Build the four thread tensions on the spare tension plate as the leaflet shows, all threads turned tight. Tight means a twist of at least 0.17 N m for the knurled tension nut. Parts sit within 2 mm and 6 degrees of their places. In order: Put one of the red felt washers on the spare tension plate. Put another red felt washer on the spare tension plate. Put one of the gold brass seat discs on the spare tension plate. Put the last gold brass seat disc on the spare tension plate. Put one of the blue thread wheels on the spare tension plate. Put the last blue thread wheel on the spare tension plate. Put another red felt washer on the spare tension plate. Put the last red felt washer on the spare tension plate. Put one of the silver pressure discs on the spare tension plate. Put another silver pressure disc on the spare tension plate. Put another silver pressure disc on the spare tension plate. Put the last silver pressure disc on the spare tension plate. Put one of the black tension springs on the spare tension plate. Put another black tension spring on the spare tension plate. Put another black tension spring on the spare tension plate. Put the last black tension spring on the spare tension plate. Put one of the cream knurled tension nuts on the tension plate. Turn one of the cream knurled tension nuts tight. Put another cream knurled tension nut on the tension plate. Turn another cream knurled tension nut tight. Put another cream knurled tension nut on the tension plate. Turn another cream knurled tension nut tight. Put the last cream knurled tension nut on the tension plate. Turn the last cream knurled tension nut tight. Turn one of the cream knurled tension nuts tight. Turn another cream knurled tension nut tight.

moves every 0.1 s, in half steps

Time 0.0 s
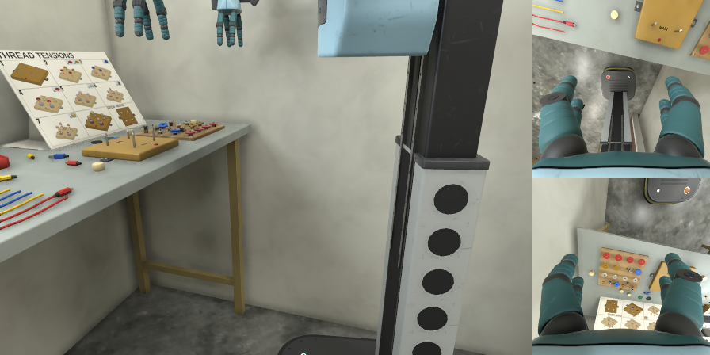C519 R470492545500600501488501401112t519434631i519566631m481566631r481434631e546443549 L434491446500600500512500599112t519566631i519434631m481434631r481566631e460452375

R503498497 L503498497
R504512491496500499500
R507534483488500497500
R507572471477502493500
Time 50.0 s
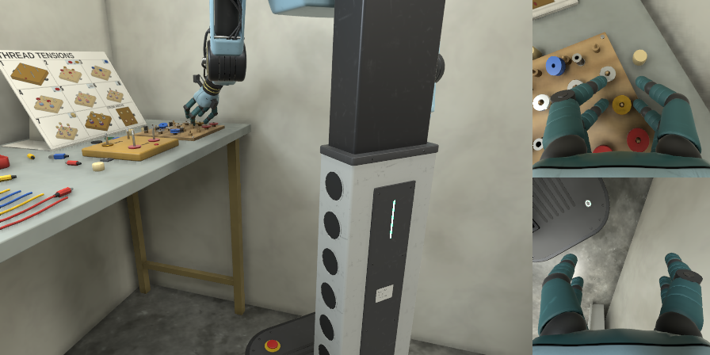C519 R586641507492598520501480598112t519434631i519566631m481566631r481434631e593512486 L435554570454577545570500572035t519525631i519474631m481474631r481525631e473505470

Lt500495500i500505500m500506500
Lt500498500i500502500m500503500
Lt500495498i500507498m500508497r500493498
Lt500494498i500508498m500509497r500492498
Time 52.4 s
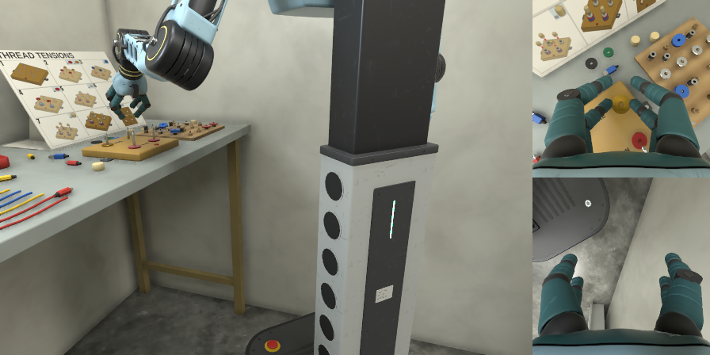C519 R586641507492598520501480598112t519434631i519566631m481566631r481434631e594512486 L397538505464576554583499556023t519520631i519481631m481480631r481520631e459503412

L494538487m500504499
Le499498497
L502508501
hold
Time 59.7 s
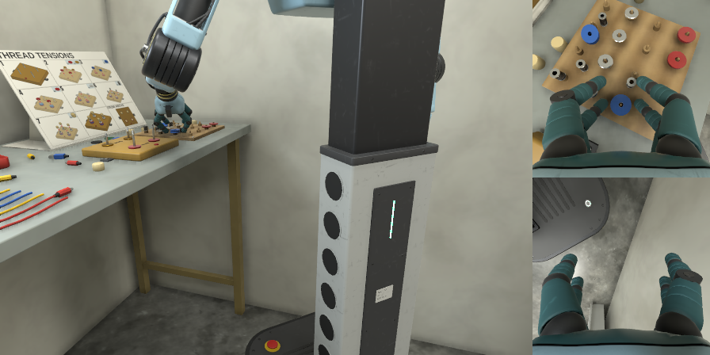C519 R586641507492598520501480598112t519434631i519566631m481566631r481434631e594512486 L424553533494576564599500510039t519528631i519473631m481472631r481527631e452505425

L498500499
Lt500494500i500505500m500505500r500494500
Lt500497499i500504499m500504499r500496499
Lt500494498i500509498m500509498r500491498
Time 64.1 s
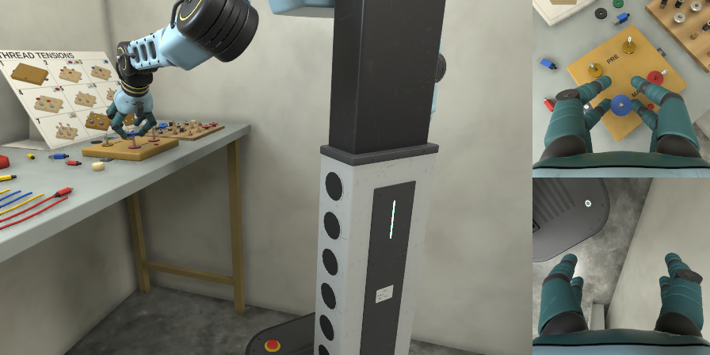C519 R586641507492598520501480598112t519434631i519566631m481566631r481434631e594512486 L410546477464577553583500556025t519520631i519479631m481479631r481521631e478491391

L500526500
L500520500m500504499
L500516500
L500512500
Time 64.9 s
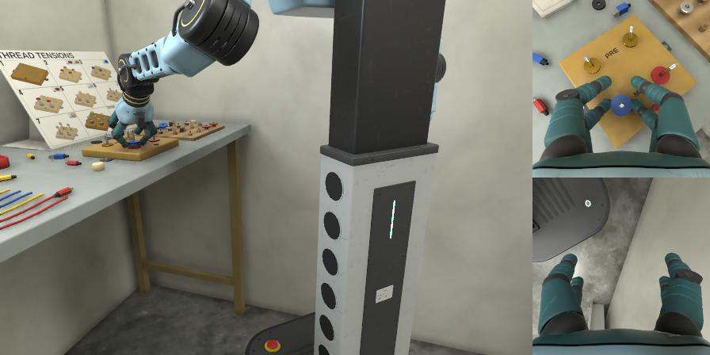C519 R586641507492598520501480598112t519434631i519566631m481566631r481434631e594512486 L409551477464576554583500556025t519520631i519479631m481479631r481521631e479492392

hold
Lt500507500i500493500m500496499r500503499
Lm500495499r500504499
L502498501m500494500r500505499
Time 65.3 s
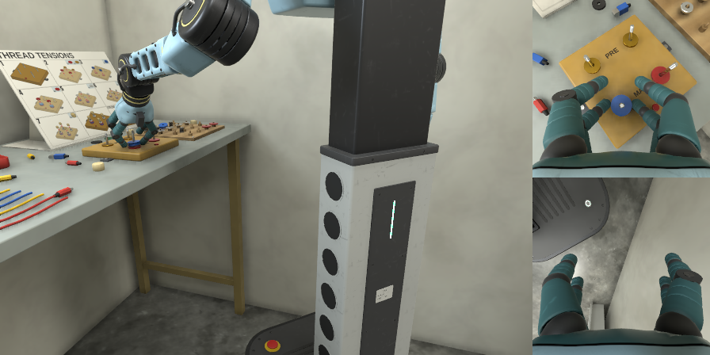C519 R586641507492598520501480598112t519434631i519566631m481566631r481434631e594512486 L409551477464577554583500556036t519526632i519474631m481476630r481524631e479492392

L502492501r500504500
L502472501
L500448504
L500424522500502500500e483494495
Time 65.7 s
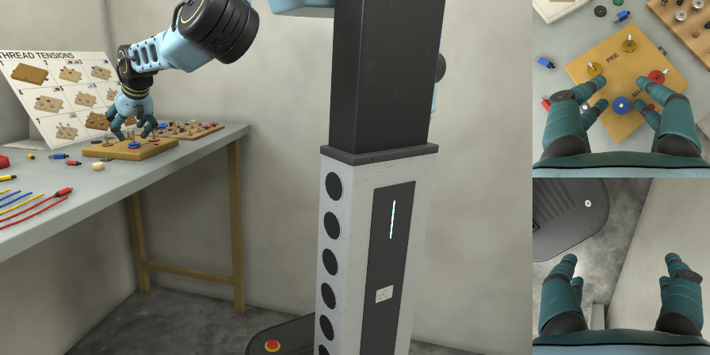C519 R586641507492598520501480598112t519434631i519566631m481566631r481434631e594512486 L409545477464577553583500556038t519527631i519473631m481473631r481526631e479491391

L498414549500504500500r500501500e464506509
L496430591502512501500e435526534
L493454626504522501500e409540561
L492476650506532500500e394540578
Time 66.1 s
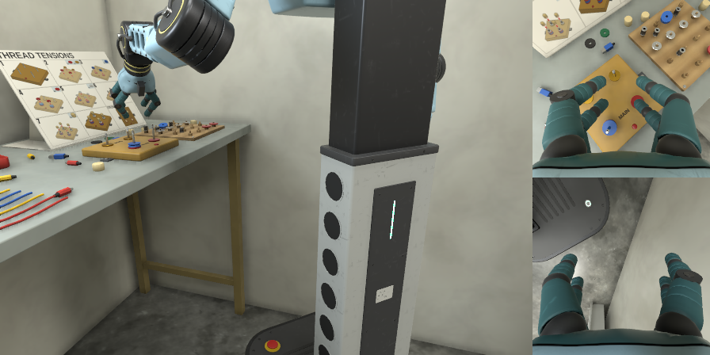C519 R586641507492598520501480598112t519434631i519566631m481566631r481434631e594512486 L409534494469576557588500548038t519527631i519472631m481473631r481527631e469495396

L494486657508538501500e389530590
L496494657510544502500
L496500657510548502500
L494506657510550502500
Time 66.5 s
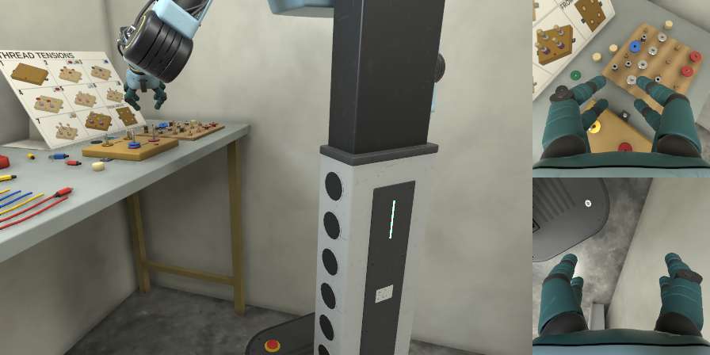C519 R586641507492598520501480598112t519434631i519566631m481566631r481434631e594512486 L408534522485573567597499524038t519527631i519472631m481473631r481527631e450499413

L493512654510550502500
L494520652512548503500
L494528646510544502500
L496538630510538502500
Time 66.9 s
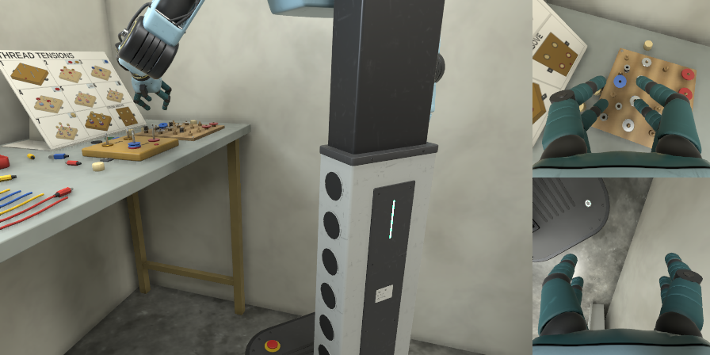C519 R586641507492598520501480598112t519434631i519566631m481566631r481434631e594512486 L407538549504569572600499495038t519527631i519472631m481473631r481527631e439499437

L499544607508530501500
L502548572506520502500
L503544542
L502530516
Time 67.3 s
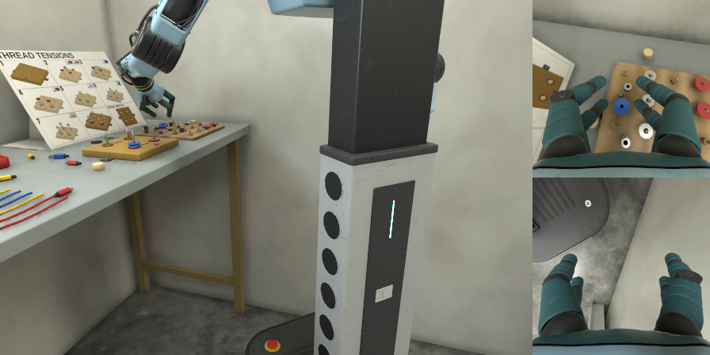C519 R586641507492598520501480598112t519434631i519566631m481566631r481434631e594512486 L407546561513567573599499484038t519527631i519472631m481473631r481527631e439497455

L502514505
hold
hold
hold
L503516499
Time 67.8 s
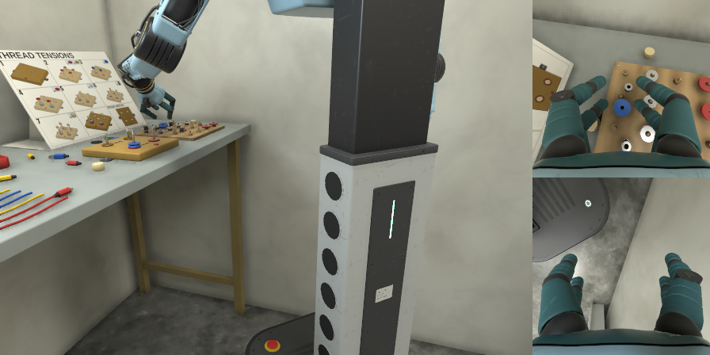C519 R586641507492598520501480598112t519434631i519566631m481566631r481434631e594512486 L407547562512567573599500484038t519527631i519472631m481473631r481527631e439497457

L503530497
L503538497
L503534497
L503522499
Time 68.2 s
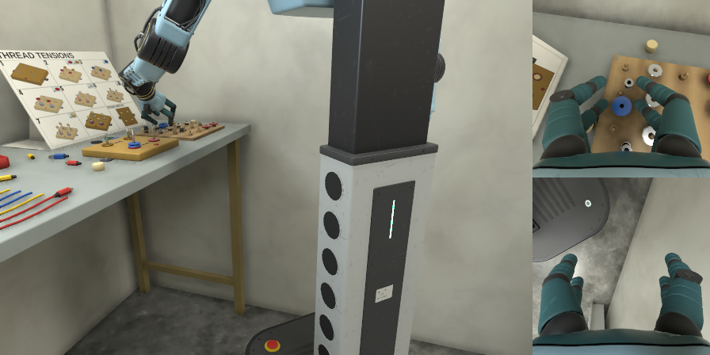C519 R586641507492598520501480598112t519434631i519566631m481566631r481434631e594512486 L407553562512567573599500484038t519527631i519472631m481473631r481527631e440497458

hold
hold
hold
Lt500494500i500505500m500504501r500496501
L501500498m500504500r500496500
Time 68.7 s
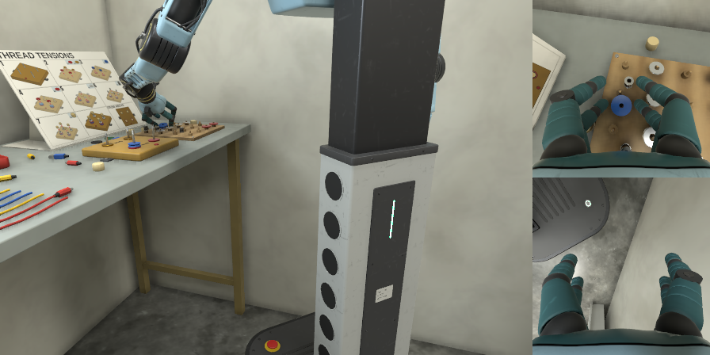C519 R586641507492598520501480598112t519434631i519566631m481566631r481434631e594512486 L407554562512567573599500484036t519526631i519473631m481473631r481527631e441497459

Li500505500m500505500r500495500
Lt500498499m500503499r500497499
Lt500495498i500507498m500508498r500492498
Lt500494498i500508498m500509498r500491498
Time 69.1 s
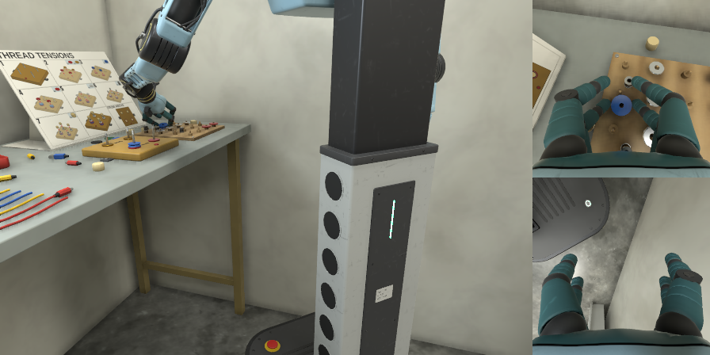C519 R586641507492598520501480598112t519434631i519566631m481566631r481434631e594512486 L407554562512567573599500484025t519520631i519479631m481477631r481523631e441497459

hold
L501494498t500503501i500498501m500500501r500499501
L501484498m500500501
L503470499
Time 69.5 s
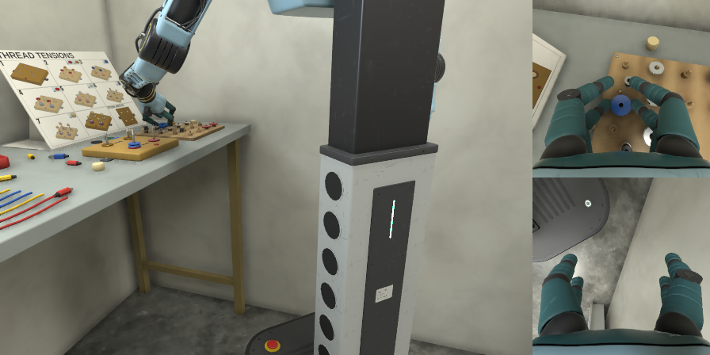C519 R586641507492598520501480598112t519434631i519566631m481566631r481434631e594512486 L407553562512567573599500484021t519519630i519482630m481478631r481521631e441497459

L503454497m500502500
L506436479498498499500
L507422455498492499500i500499500
L514424420494482498500
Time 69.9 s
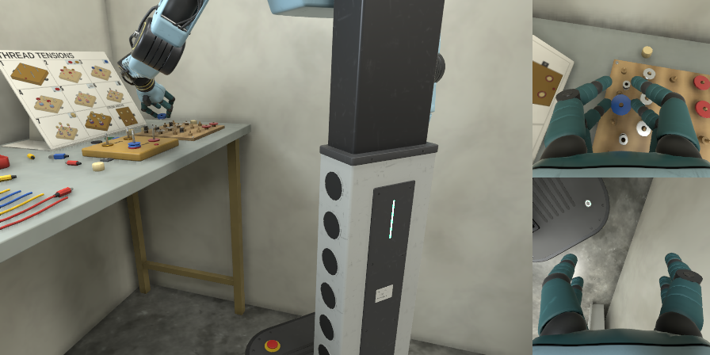C519 R586641507492598520501480598112t519434631i519566631m481566631r481434631e594512486 L408544559510568573599500486024t519520631i519480631m481478632r481522632e439498452

L519434391491472496500
L525452370485462494500m500503499r500498499
L526466362483454493500
L525480359481448495500
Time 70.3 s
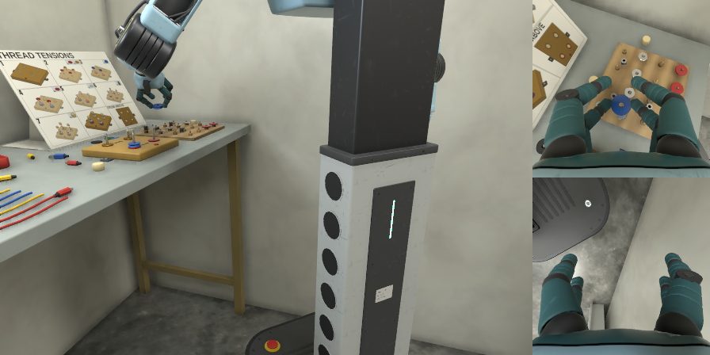C519 R586641507492598520501480598112t519434631i519566631m481566631r481434631e594512486 L411534538497573568600497507025t519520631i519479631m481479631r481521631e440498429

L524490359481446495500r500497499
L523500361481446495500
L521508364481448495500
L518516378481454495500
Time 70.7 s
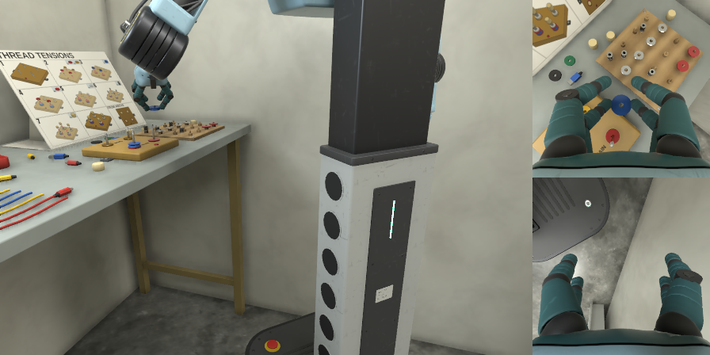C519 R586641507492598520501480598112t519434631i519566631m481566631r481434631e594512486 L414534513480580556592496538025t519520631i519479631m481479631r481521631e450498410

L514524398484462496500
L510530426488474497500m500503499
L508532454492484499500
L502524477
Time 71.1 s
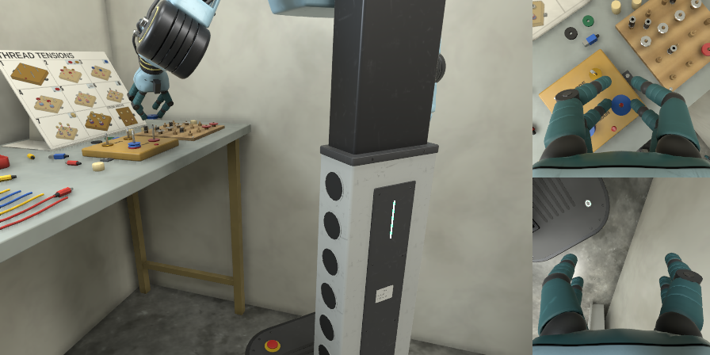C519 R586641507492598520501480598112t519434631i519566631m481566631r481434631e594512486 L416538498472584546584498555025t519520631i519479631m481479631r481521631e460497402

hold
L501504498r500496499
Lr500496499
Lr500496499
Lm500504500r500496500
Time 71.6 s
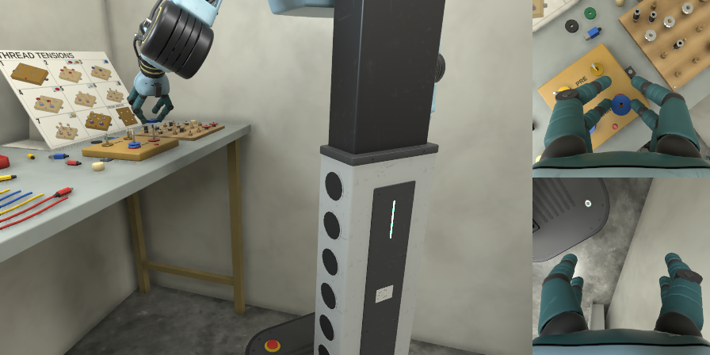C519 R586641507492598520501480598112t519434631i519566631m481566631r481434631e594512486 L416540497471585545583499556025t519520631i519479631m481479631r481521631e461497402

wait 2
Lm500504499
hold
Lr500496499
hold
Lm500504498
hold
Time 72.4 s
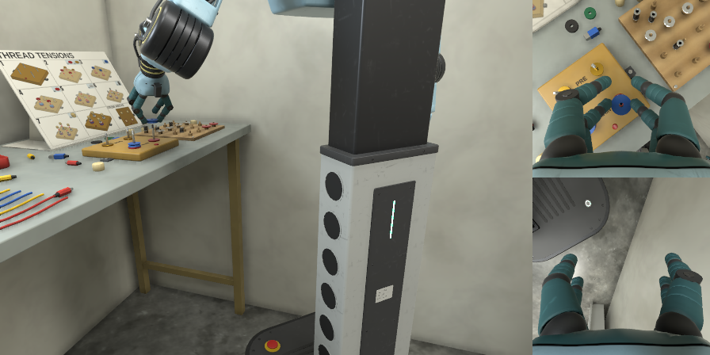C519 R586641507492598520501480598112t519434631i519566631m481566631r481434631e594512486 L416540497471585545583499556025t519520631i519479631m481479631r481521632e461497402

Lr500496498
hold
hold
hold
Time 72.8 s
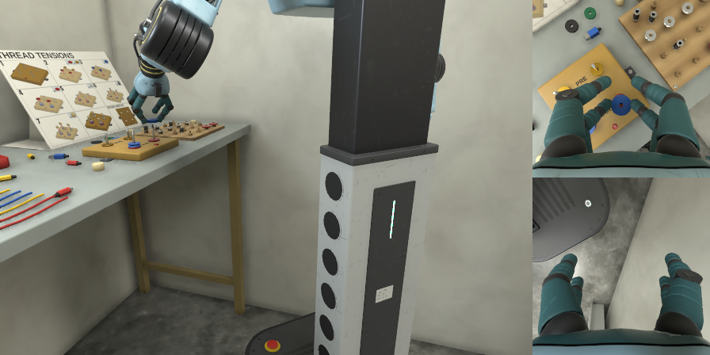C519 R586641507492598520501480598112t519434631i519566631m481566631r481434631e594512486 L416540497471585545583499556025t519520631i519479631m481479631r481521631e461497402

L501502498
L501504498
L501506498m500505499r500495499
L502508501
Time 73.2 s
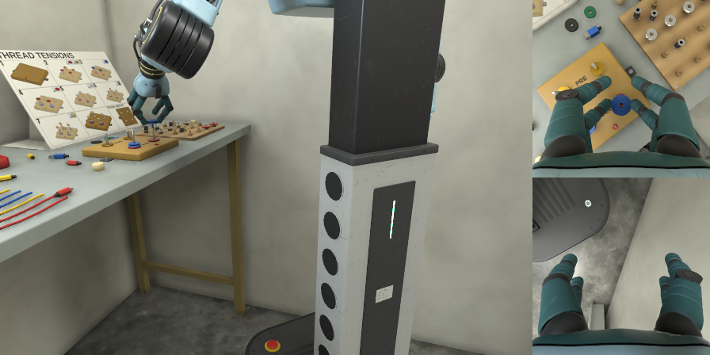C519 R586641507492598520501480598112t519434631i519566631m481566631r481434631e594512486 L416541497471585545583499556025t519520631i519479631m481479631r481521631e461497402

L502510501
L502510501
L500514500
L500516500
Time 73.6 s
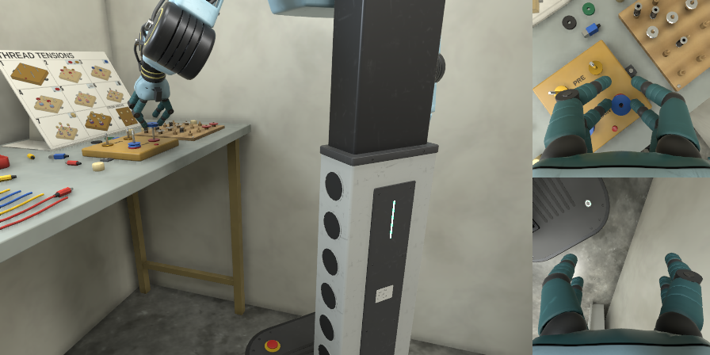C519 R586641507492598520501480598112t519434631i519566631m481566631r481434631e594512486 L416543497471585545583499556025t519520631i519479631m481479631r481521631e461498402

L500518500
L503518499
L503524499
L503528499
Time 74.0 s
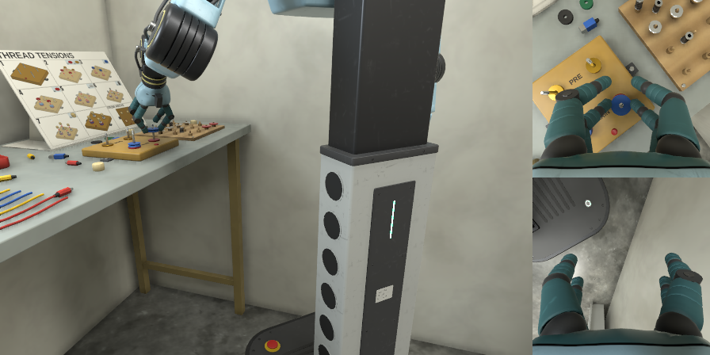C519 R586641507492598520501480598112t519434631i519566631m481566631r481434631e594512486 L416547497471585545583499556025t519520631i519479631m481479631r481521631e462498403

L500526500
L500520500
L500514500
L503512499
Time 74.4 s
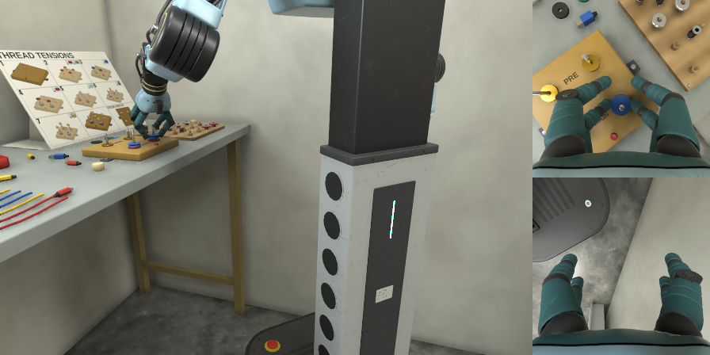C519 R586641507492598520501480598112t519434631i519566631m481566631r481434631e594512486 L416550497471585545583499556025t519520631i519479631m481479631r481521631e463499403

hold
hold
L500500500
Lm500506499
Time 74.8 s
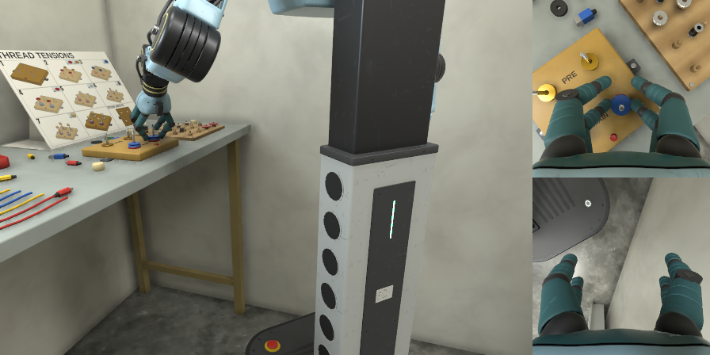C519 R586641507492598520501480598112t519434631i519566631m481566631r481434631e594512486 L416551497471585545583499556025t519520631i519479631m481479631r481521631e463499403

hold
Lt500502500i500498500m500504499r500497499
Lt500508500i500492500m500497499r500504499
L502498501i500493500m500495499r500505499
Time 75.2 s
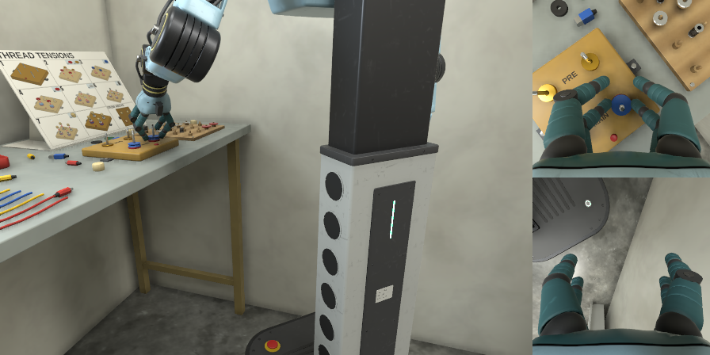C519 R586641507492598520501480598112t519434631i519566631m481566631r481434631e594512486 L416551497471585545583499556034t519525631i519475631m481478631r481523631e463499403

L502496501m500494499r500505500
Lm500495500r500504500e493494495
L500482500r500503501
L501462498
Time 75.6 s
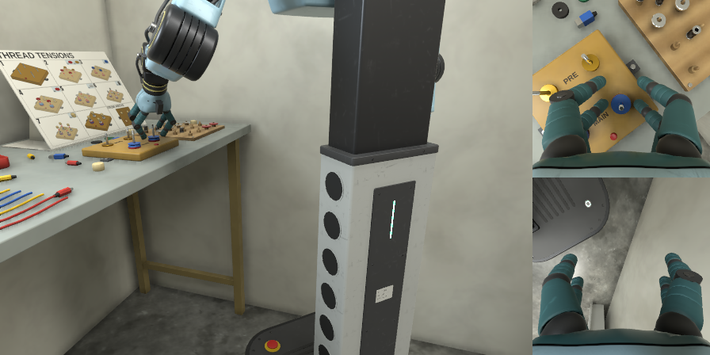C519 R586641507492598520501480598112t519434631i519566631m481566631r481434631e593512486 L416549497471585545583499556040t519528631i519472631m481473630r481527631e462498403

L505436509500502500500
L513416522502504501500
L528420554502508501500
L545440589504516501500e459522559
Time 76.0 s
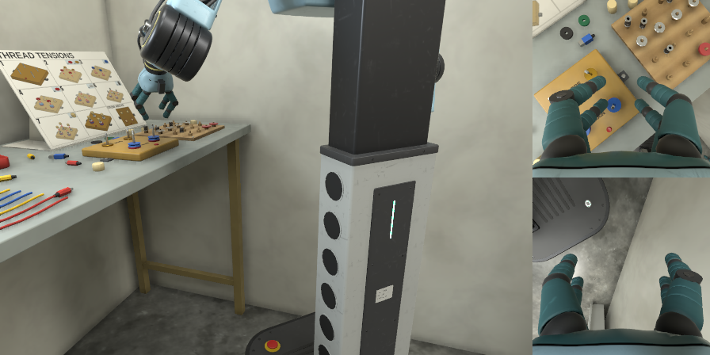C519 R586641507492598520501480598112t519434631i519566631m481566631r481434631e593512486 L419536503473584546585498553040t519528631i519472631m481473631r481528631e460498404

L559466618506524502500e458528580
L564482631507530503500e464530591
L567496634509534504500e475528596
L570506633511536504500e483524597
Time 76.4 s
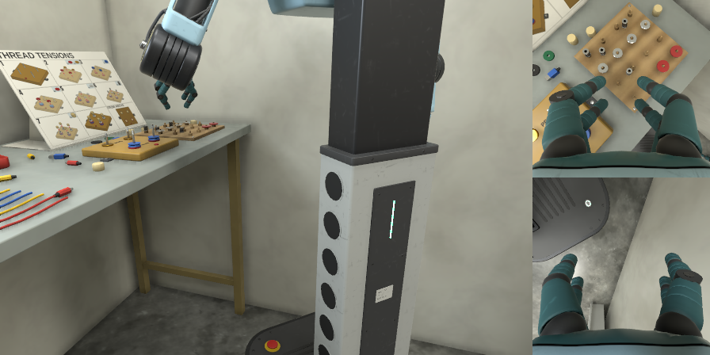C519 R586641507492598520501480598112t519434631i519566631m481566631r481434631e594512486 L430534526479582554593499537040t519528631i519472631m481473631r481528631e453504420

L569518630511536504500
L566528627512536503500
L559538612510532502500
L550548591510528502500
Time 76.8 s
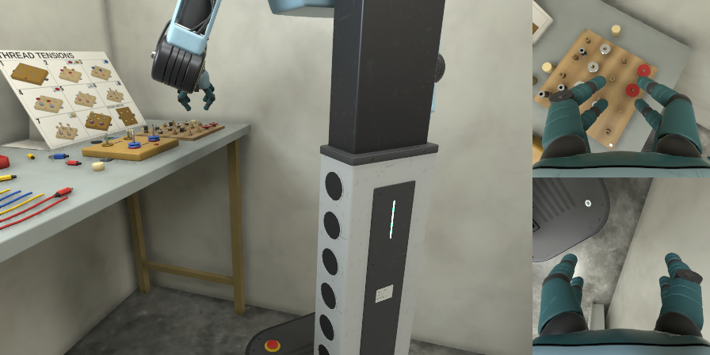C519 R586641507492598520501480598112t519434631i519566631m481566631r481434631e594512486 L441539547489578561598500518040t519528631i519472631m481473631r481528631e453507437

L535552563507522503500
L522550537
L513538516
L505520504503502499500
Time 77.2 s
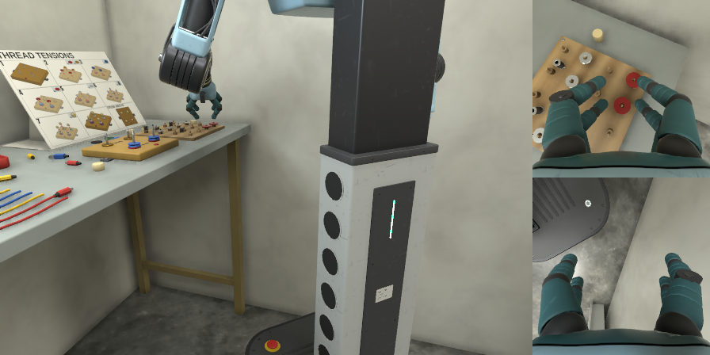C519 R586641507492598520501480598112t519434631i519566631m481566631r481434631e594512486 L445547554493577564599500510040t519528631i519472631m481473631r481528631e455508443

L503508499
hold
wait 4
L501498496
hold
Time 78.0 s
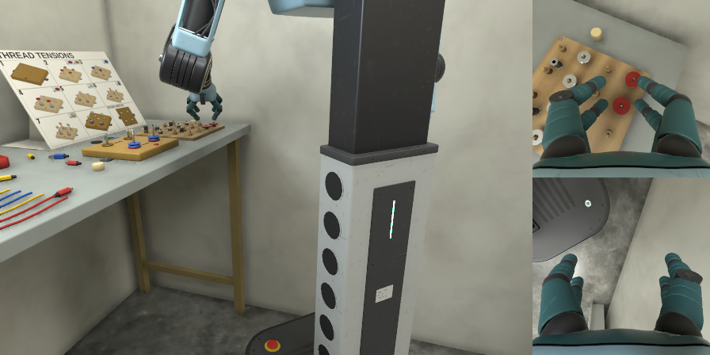C519 R586641507492598520501480598112t519434631i519566631m481566631r481434631e594512486 L445547554494576564599500510040t519528631i519472631m481473631r481528631e455508443

hold
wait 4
L500514496
L500530496
L500538496
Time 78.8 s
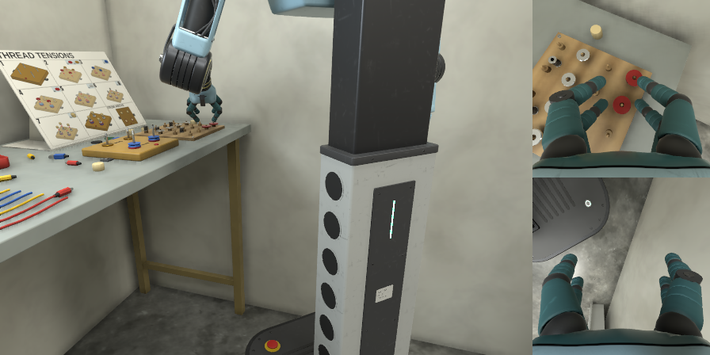C519 R586641507492598520501480598112t519434631i519566631m481566631r481434631e594512486 L445550554494577564599500510040t519528631i519472631m481473631r481528631e455508442

L501532496
L503520497
hold
L501502498
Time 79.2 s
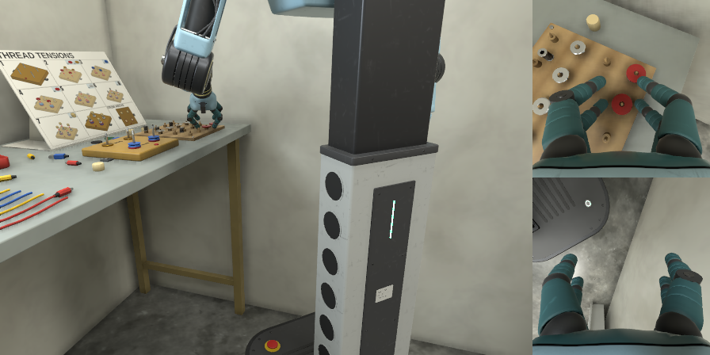C519 R586641507492598520501480598112t519434631i519566631m481566631r481434631e594512486 L445554554494577564599500510040t519528631i519472631m481473631r481528631e456508442

hold
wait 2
Lt500496500i500505500m500504500r500495499
L502500501r500494499
Lt500495500i500505500r500495500
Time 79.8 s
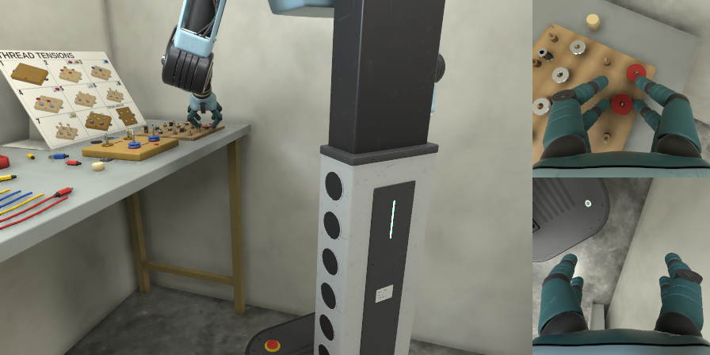C519 R586641507492598520501480598112t519434631i519566631m481566631r481434631e594512486 L445554554494577564599500510033t519525631i519476631m481476631r481524631e456508442

Lt500496500i500504500m500504500r500496500
Li500504499r500496499
Lt500496499i500508498m500507499r500492498
Lt500496499m500507498
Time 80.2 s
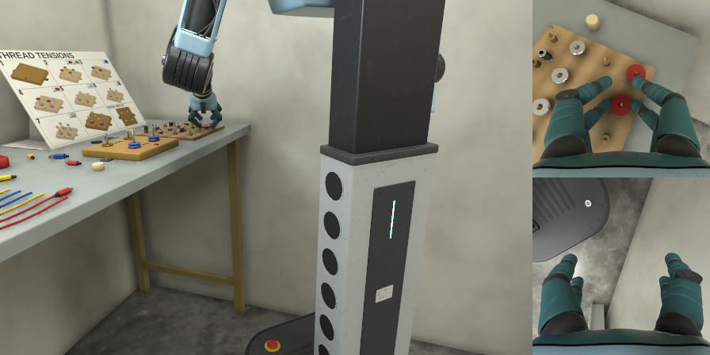C519 R586641507492598520501480598112t519434631i519566631m481566631r481434631e594512486 L445554554494577564599500510022t519520630i519482630m481479631r481521630e456508443

Lt500496499i500506498m500507498r500493498
L501492498t500501501i500496502m500500501r500500501
L501484498i500494502m500500501
L501468498
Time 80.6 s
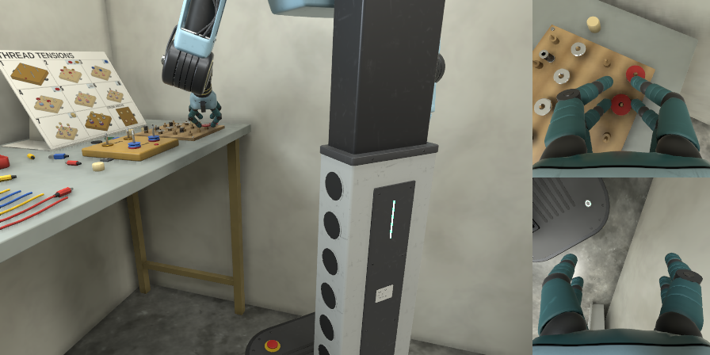C519 R586641507492598520501480598112t519434631i519566631m481566631r481434631e594512486 L445553554494576564599500510023t519520631i519481631m481478631r481522631e456508442

L498454495e484494496
L491436475t500501500
L477426448500498500500m500502500r500498500
L462430412500492500500
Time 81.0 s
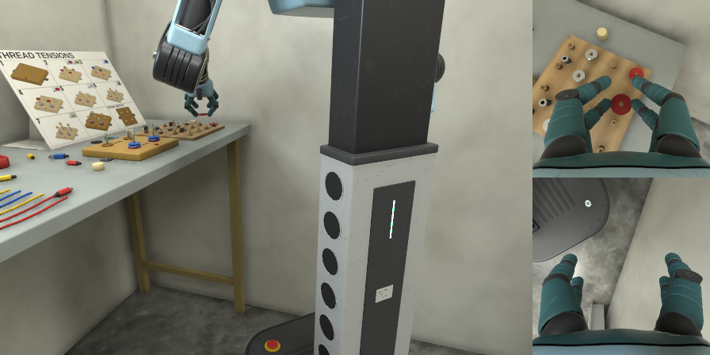C519 R586641507492598520501480598112t519434631i519566631m481566631r481434631e594512486 L443542549493576564599500511026t519521631i519479631m481478632r481522632e453507439

L449442385500486500500
L443458368500480500500
L438468362500476500500m500502499
L437478359497472501500r500498499
